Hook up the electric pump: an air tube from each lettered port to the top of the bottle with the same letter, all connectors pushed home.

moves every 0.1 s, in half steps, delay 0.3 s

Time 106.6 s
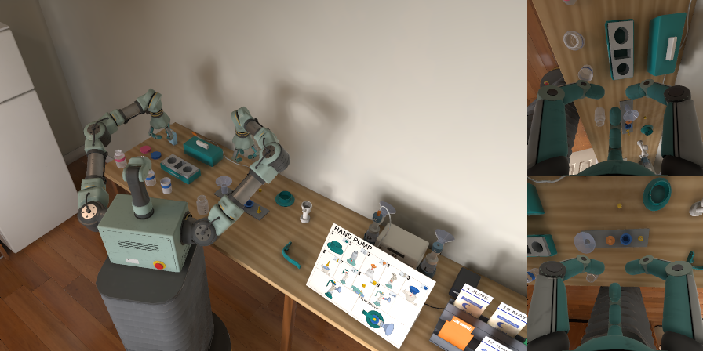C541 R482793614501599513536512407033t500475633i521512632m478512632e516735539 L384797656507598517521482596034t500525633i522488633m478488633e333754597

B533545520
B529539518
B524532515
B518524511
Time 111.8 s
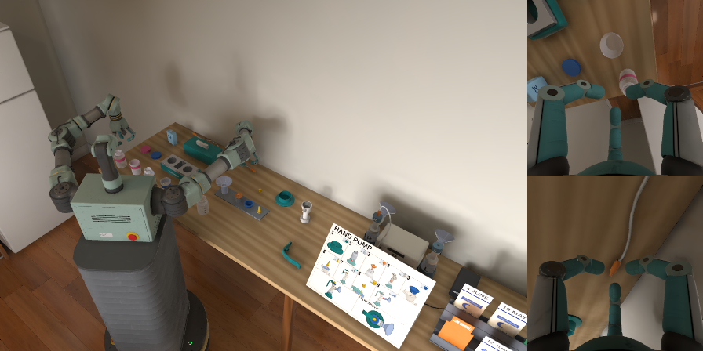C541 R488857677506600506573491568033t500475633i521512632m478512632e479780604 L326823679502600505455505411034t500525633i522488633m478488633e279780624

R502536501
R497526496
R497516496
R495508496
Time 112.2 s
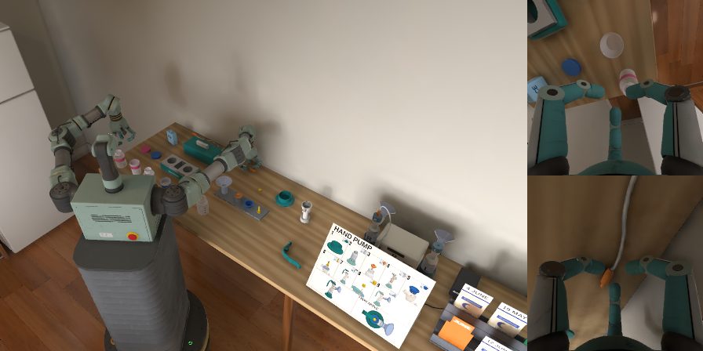C541 R490866680506600505573492567033t500475633i521512632m478512632e474788609 L326823679502600505455505411034t500525633i522488633m478488633e279780624

hold
hold
Rt500499501
hold
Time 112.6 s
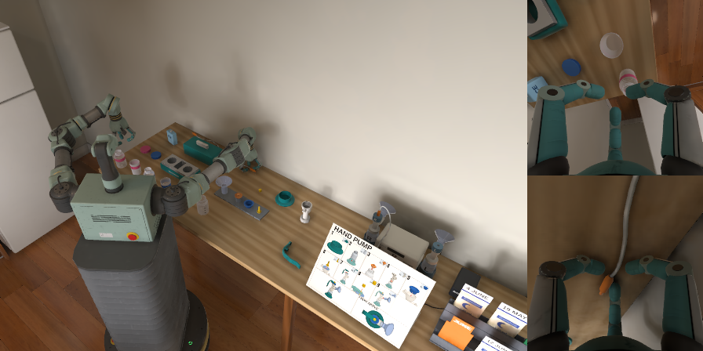C541 R490869680506600506573492568033t500476632i521512632m478512632e472791609 L326823678502600505455506411034t500525633i522488633m478488633e279780624

Rt500503501i497498500m503498500
Rt500504501i496498500m504498500
Ri496498500m504498500
Rt500503501i496498500m504498500
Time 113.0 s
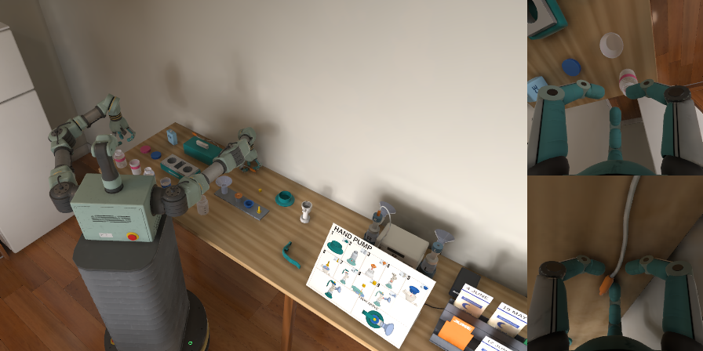C541 R490869680506600506573492568033t500476632i521512632m478512632e472791610 L326823679502600505455505411034t500525633i522488633m478488633e279780624

Rt500502501i496498500m504498500
Rt500502501i496498500m504498500
Rt500503501i496498500m504498500
Rt500503501i496498500m504498500
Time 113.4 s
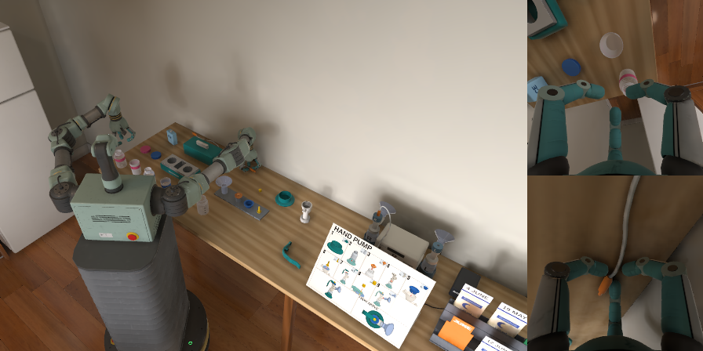C541 R490869680506600506573492568022t500481632i517509632m483510632e472791610 L326823679502600505455505411034t500525633i522488633m478488633e279780624

Rt500503501i496497500m504497500
Rt500503501i496497500m504497500
Rt500504501i496497500m504497500
Ri495498500m505497500
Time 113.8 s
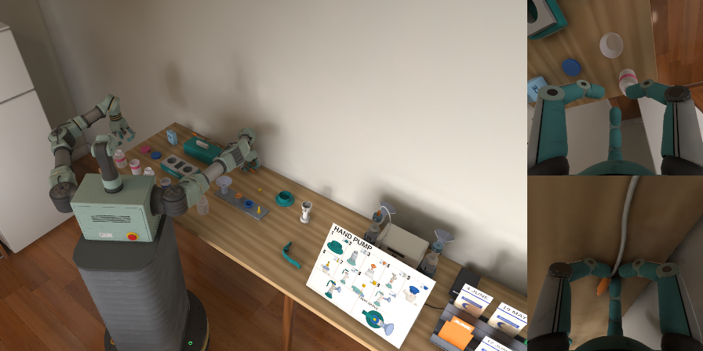C541 R490869680506600506573492568013t500485632i512507633m487507633e472791610 L326823679502600505455505411034t500525633i522488633m478488633e279780624

R501500494t500504500i495497499m505497499
Rt500505500i494497499m505497499
Rt500500499i498499499m505496499
Rt500500499m505496499
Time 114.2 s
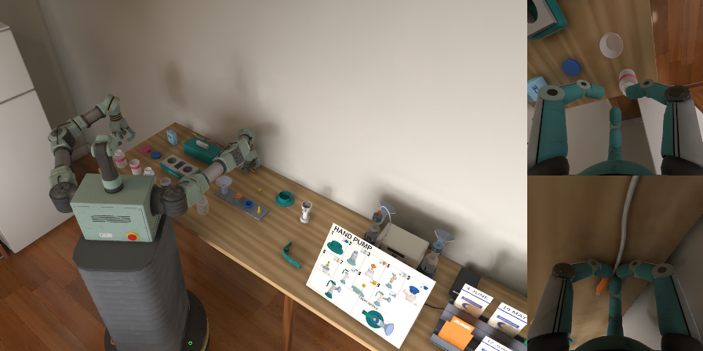C541 R490869680506600506573492568005t500487633i509505634m492505633e472791610 L326823679502600505455505411034t500525633i522488633m478488633e279780624

Rm506496498
Rt500506497i492496494m507495494
Rt500516489i481489481m519489481
Rt500523481i473484468m526484466
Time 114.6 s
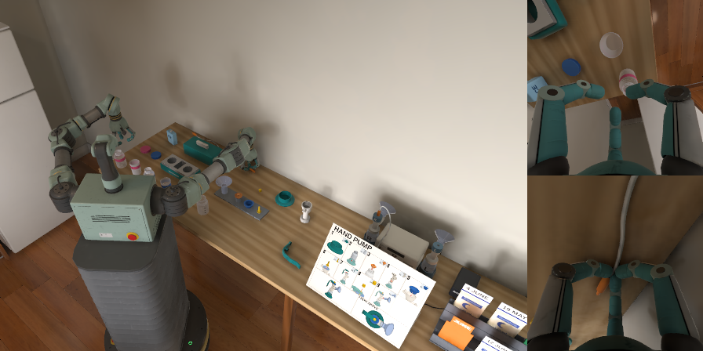C541 R490869681506600506573491568003t500487633i508505634m494504634e472791610 L326823679502600505455505411034t500525633i522488633m478488633e279780624

Rt500525478i471483463m528483461
R498488495m528483462
R499478493i471483464 L499498497
R495462488t500522481i472483467m527483466
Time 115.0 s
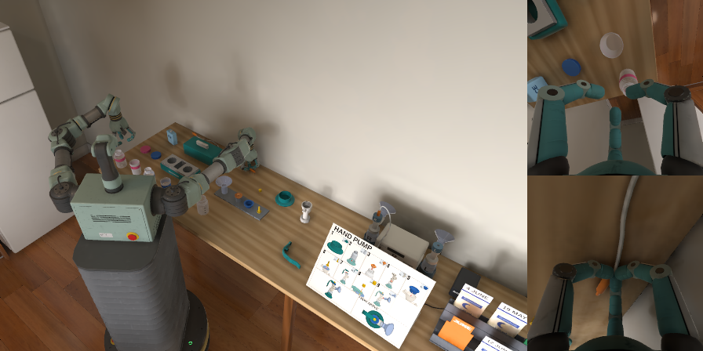C541 R490870680506600506573492568000t500489632i507504632m496503632e472791610 L326823679502600505455505411034t500525633i522488633m478488633e279780624

R488454483t500519485i475485473m525484472
R488460483t500516488i478487479m521486478
Rt500513491i482489484m517489483
Rt500512492i483490486m516489485
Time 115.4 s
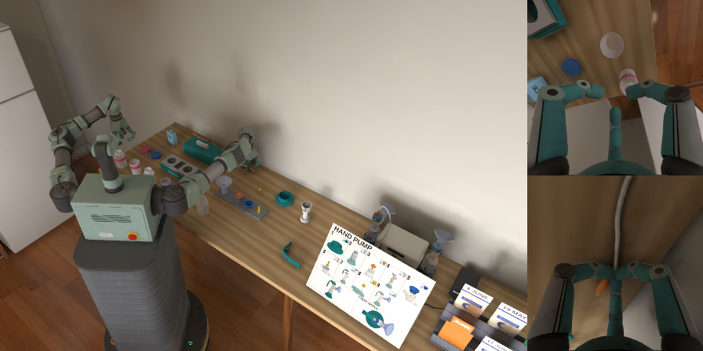C541 R490867680506600506573492567000t500490632i506504632m496504632e474790609 L326823679502600505455505411034t500525633i522488633m478488633e279780624

Ri483490485
hold
hold
hold
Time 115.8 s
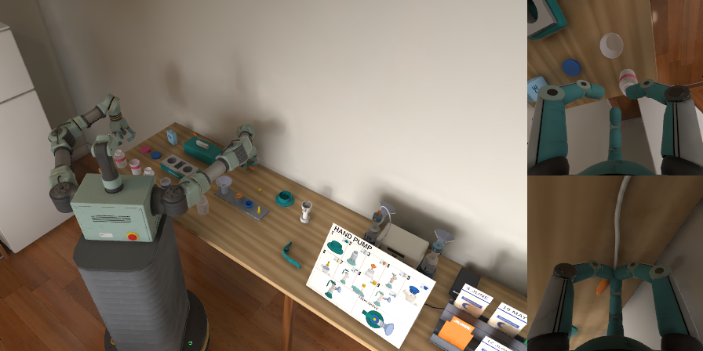C541 R489863678506600506573491567000t500489632i507504633m496504633e476785607 L326823679502600505455505411034t500525633i522488633m478488633e279780624

hold
R497494496
hold
hold
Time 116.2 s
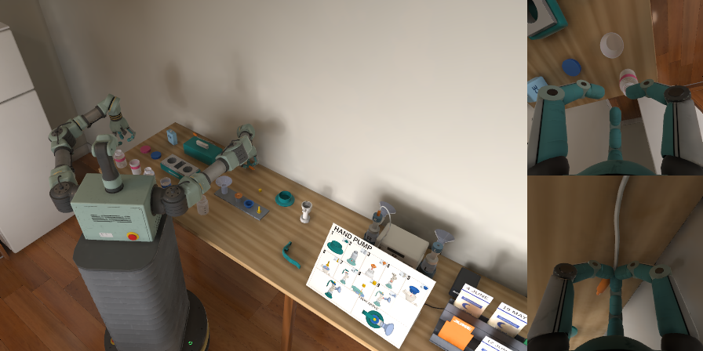C541 R489863678506600506573492567000t500489633i507504633m496504633e476785607 L326823679502600505455505411034t500525633i522488633m478488633e279780624

hold
hold
hold
hold
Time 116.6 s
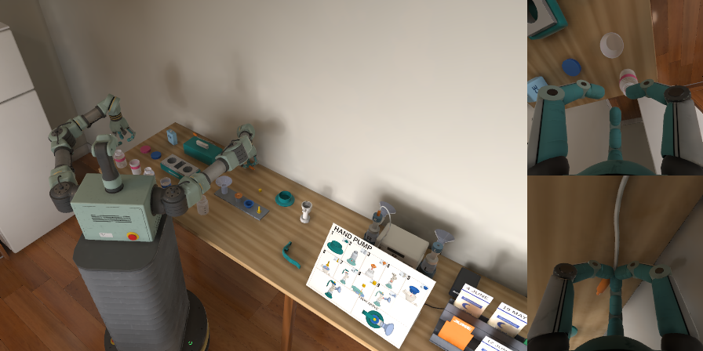C541 R489863679506600506573492567000t500489633i507504633m496504633e476785607 L326823679502600505455505411034t500525633i522488633m478488633e279780624

hold
hold
hold
hold
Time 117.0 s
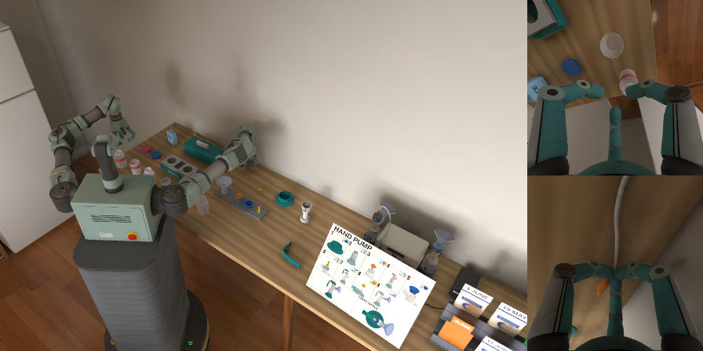C541 R489863679506600506573492567000t500489633i507504633m496504633e476785607 L326823679502600505455505411034t500525633i522488633m478488633e279780624

hold
hold
hold
hold
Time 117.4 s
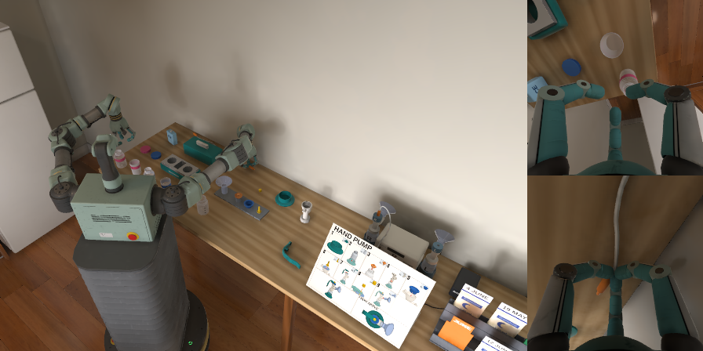C541 R489863679506600506573492567000t500489633i507504633m496504633e476785607 L326823679502600505455505411034t500525633i522488633m478488633e279780624

hold
hold
hold
hold
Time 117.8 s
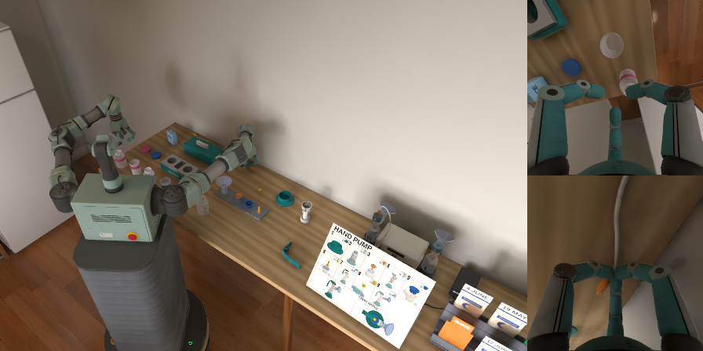C541 R489863679506600506573492567000t500489633i507504633m496504633e476785607 L326823679502600505455505411034t500525633i522488633m478488633e279780624

hold
hold
hold
hold
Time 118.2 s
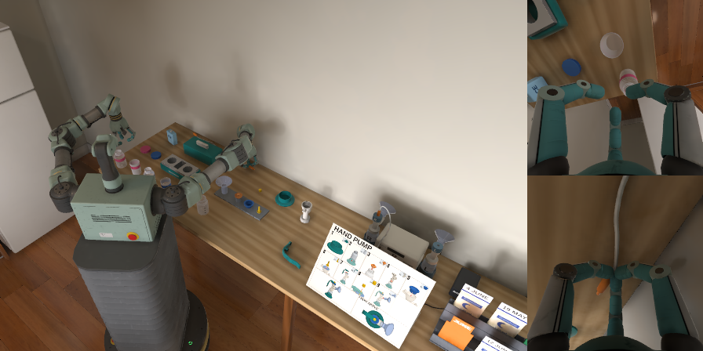C541 R489863679506600506573492567000t500489633i507504633m496504633e476785607 L326823679502600505455505411034t500525633i522488633m478488633e279780624

hold
hold
hold
hold
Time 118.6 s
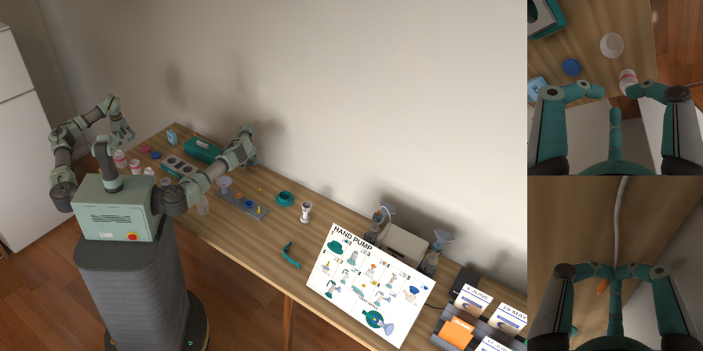C541 R489863679506600506573492567000t500489633i507504633m496504633e476785607 L326823679502600505455505411034t500525633i522488633m478488633e279780624

hold
hold
hold
hold
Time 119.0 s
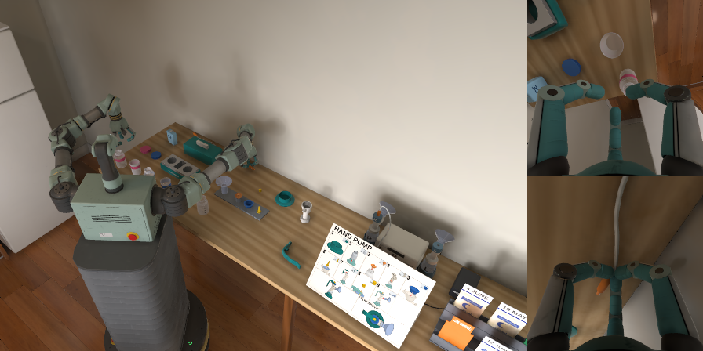C541 R489863679506600506573492567000t500489633i507504633m496504633e476785607 L326823679502600505455505411034t500525633i522488633m478488633e279780624

hold
hold
hold
R494482481500504500500
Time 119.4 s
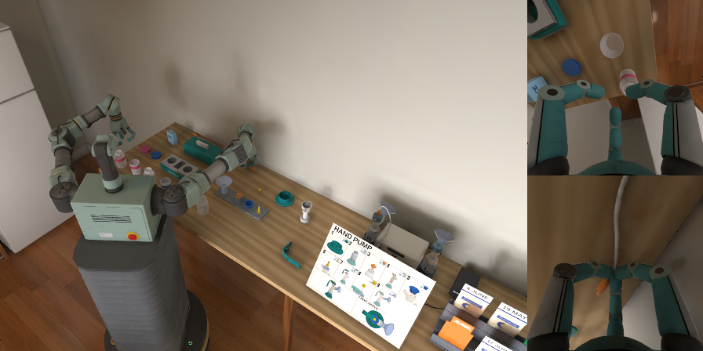C541 R489863679506600506573492567000t500489633i507504633m496504633e476785607 L326823679502600505455505411034t500525633i522488633m478488633e279780624

R488466465500508500500
R484446446500514500500
R481434433499518502500
R478422422499524502500
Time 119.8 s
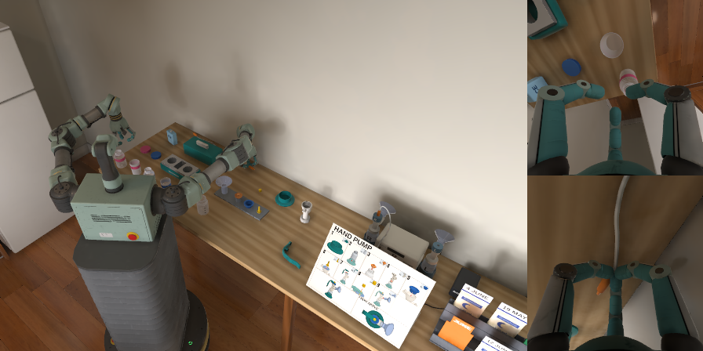C541 R488862678506600506574492567000t500489633i507504633m496504633e477785606 L326823679502600505455505411034t500525633i522488633m478488633e279780624

R475416414498526504500
R480414408496526503500t500514490i481489483m518488482e551456427
R487414403496526503500t500516488i479487479m521487478
R500418400496524503500t500518485i476486474m523485473
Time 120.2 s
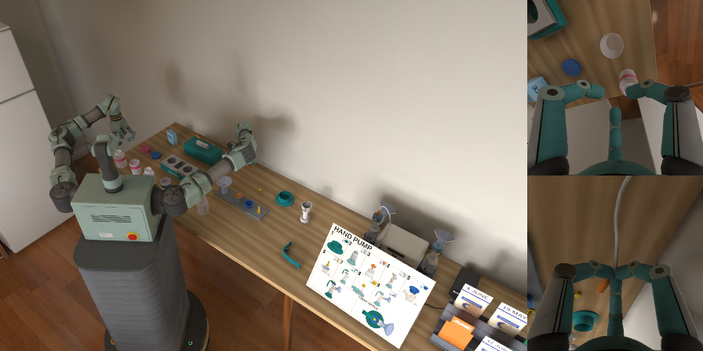C541 R486851667506600505581492558000t500489633i507504633m496504633e486775597 L326823679502600505455505411034t500525633i522488633m478488633e279780624

R510422398498524504500t500521482i474485470m525484469
R524430396497522505500t500522480i472484466m527483465e547498412
R533434396497520505500t500524478i470483462m529482461e546506406
R545440395497518505500e541516411
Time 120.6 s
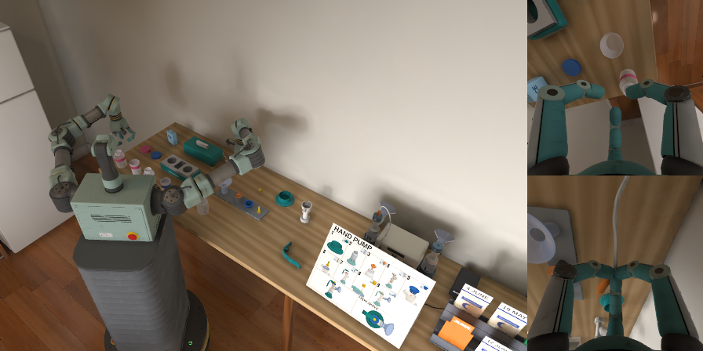C541 R484838651505600503589494546000t500489632i506504633m496504633e495768583 L326823679502600505455505411034t500525633i522488633m478488633e279779624

R548442397496516503500e536520413
R551444396496516503500e532532416
R550446398496516503500e527534417
R546450406498516504500
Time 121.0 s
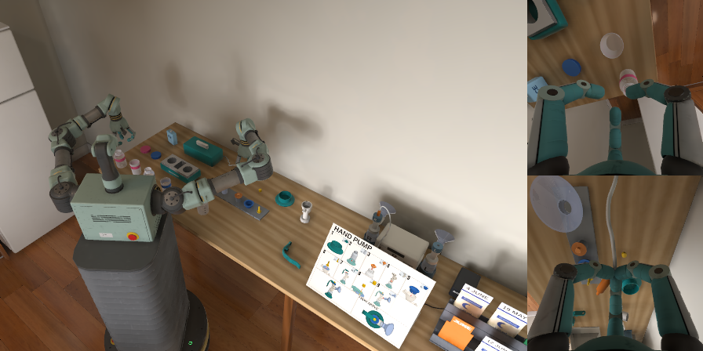C541 R490827634503600502594497535000t500490632i506504633m496504633e504768565 L326823679502600505455505411034t500525633i522488633m478488633e279780624

R540456417499514502500
R530464434497510501500
R522472451497506501500
R512482470497504501500
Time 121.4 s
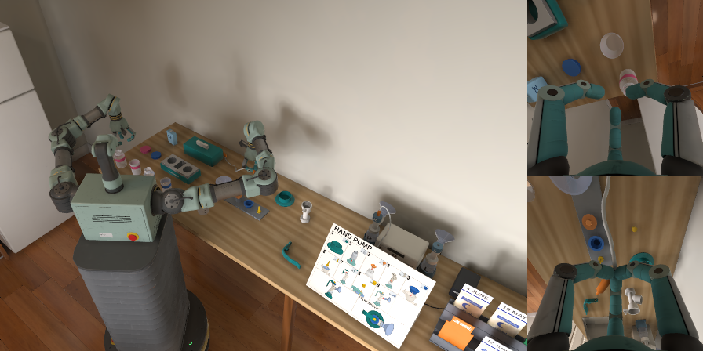C541 R498819617501600501597499526000t500490632i506504633m496504633e509774550 L326823679502600505455505411034t500525633i522488633m478488633e279780624

Rt500521482i473484468m527483467
Rt500518485i476486474m524485473
Rt500515489i480488481m520487480
Rt500512491i483490485m516489484
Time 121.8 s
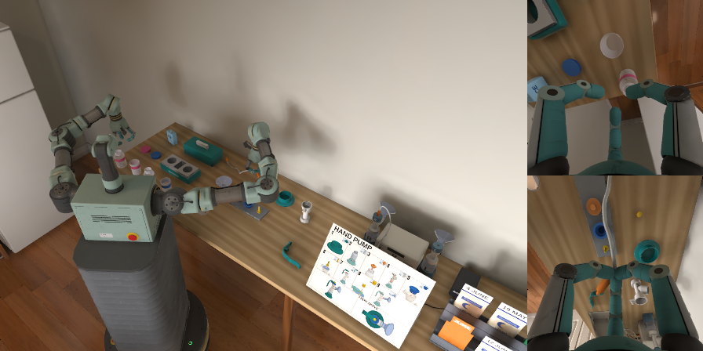C541 R502815610500600501597500522000t500490632i506504633m496504633e510778543 L326823679502600505455505411034t500525633i522488633m478488633e279780624

hold
hold
Rt500513491
R496496498
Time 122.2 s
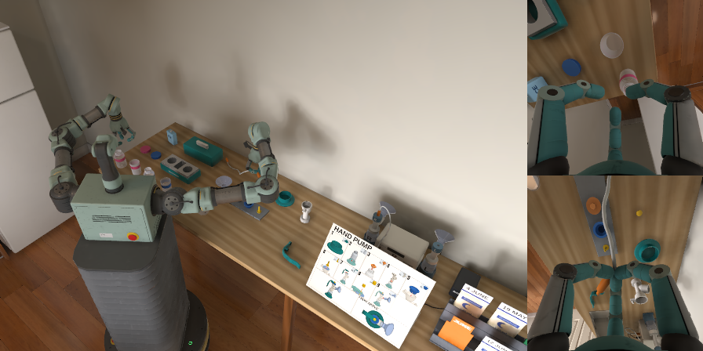C541 R502815610500600500598500522000t500489632i506504633m496504633e511779543 L326823679502600505455505411034t500525633i522488633m478488633e279780624

R495496502 B500500499
R491496505501498498500m517489484 B500499497
R488496507 B500498495
R486496511500496500500 B500498494
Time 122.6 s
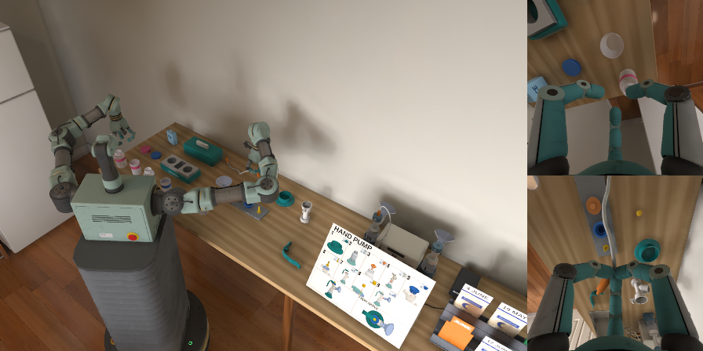C541 R502815610500600500598500522000t500489633i506504633m496504633e510778543 L326823679502600505455505411034t500525633i522488633m478488633e279780624

R484496514 B500498492
R481496517500496500500 B500497491
R475496519500496500500 B500496489
R472496522500494500500 B500496488
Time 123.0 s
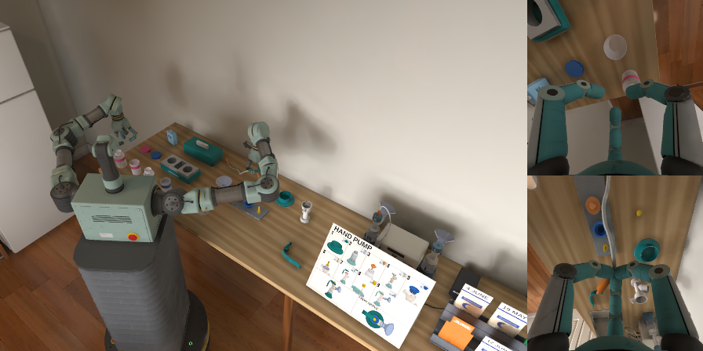C541 R502815610500600500597500522000t500489633i506504633m496504634e511777543 L329823679502600505454505411034t500525633i522488633m478488633e281780625

R470496525500494500500 B500496487
R467496531502492501500 B499495486
R464496533502492501500 B499495485
R461496534502492501500 B499494483
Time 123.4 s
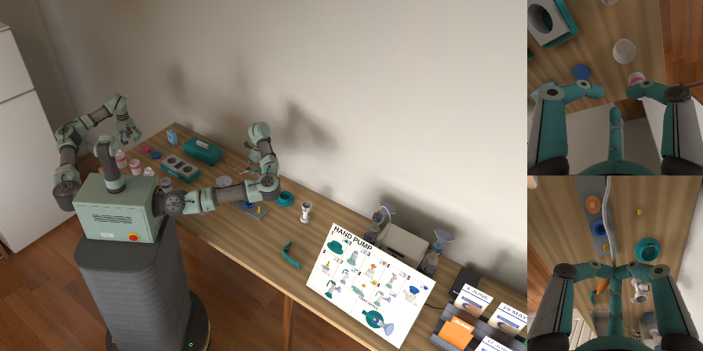C541 R503815609500600500598500522000t500489633i506504633m496504634e512774542 L335823680502600505451505413034t500525633i522488633m478488633e285780627

R457496537500492500500 B500494482
R456496541500492500500 B500493480
R454498544500490500500 B500494480
R451496545502490501500 B500493479
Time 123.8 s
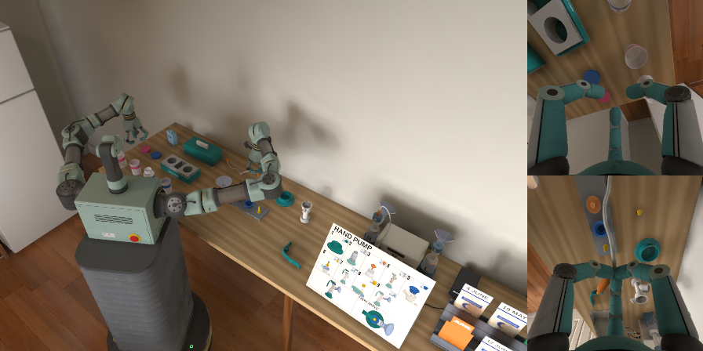C541 R503815609500600500598500522000t500489633i506504633m496504634e513771541 L344823681503600505447505415034t500525633i522488633m478488633e291780630

R448496548501490498500 B500493478
R445496549500490500500 B499492477
R446496552500488500500 B499492476
R446496552502488501500e477474565 B499492476
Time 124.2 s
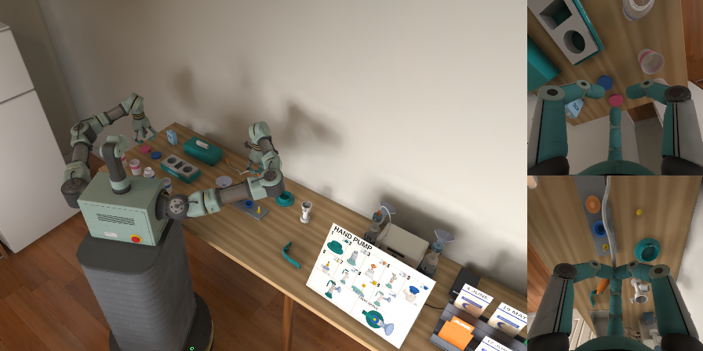C541 R503815609500600500598500522000t500489633i506504633m496504634e515767540 L355823682503600504443505418034t500525633i522488633m478488633e299780634

R443496552502488501500 B500492475
R442496556502488501500 B500492474
R438496559500488500500 B500491473
R438496559500488500500 B499491473
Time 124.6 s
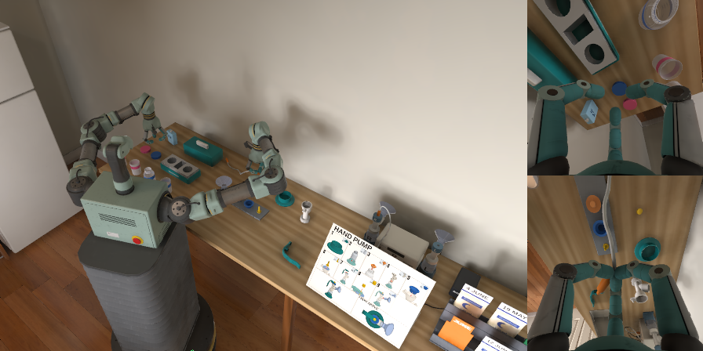C541 R503815609500600500598500522000t500489633i506504633m496504634e516763540 L369823681503600504437505422034t500525633i522488633m478488633e310780637

R438498559500486500500 B499491474
R437496556502486501500 B499491473
R436496558502486501500 B499491473
R435496560502488501500 B499491473
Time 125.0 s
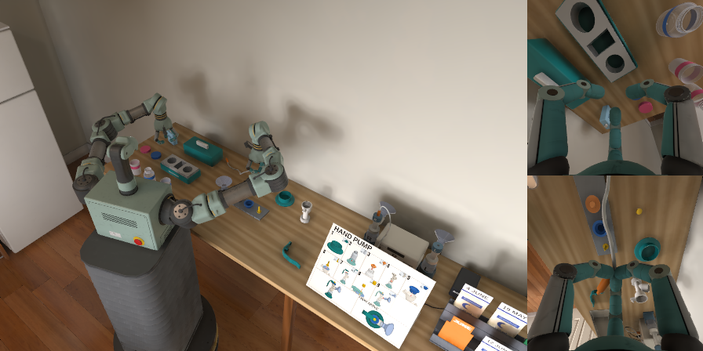C541 R503815609500600500598500521000t500489633i506504633m496504634e517760540 L384823681504600504432505427034t500525633i522488633m478488633e321780641

R437498561500488500500 B500492473
R437498561501488498500 B500491473
R438498559501486498500 B500491473
R438496559502486501500 B499491473
